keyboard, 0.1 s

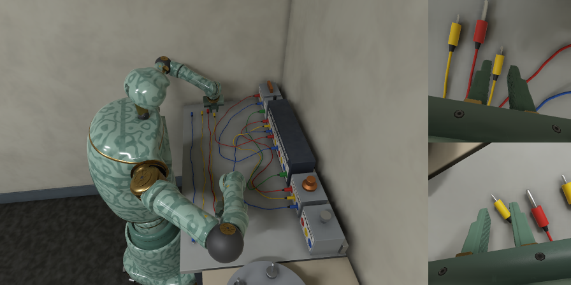R -3 939 506, -8 92 -38, -98 0 19, 27. L -65 939 1275, -3 92 39, 100 0 8, 23. Base. Camera 989, -5 68 73, 100 7 0

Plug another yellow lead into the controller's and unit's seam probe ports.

R> f2 L> f2
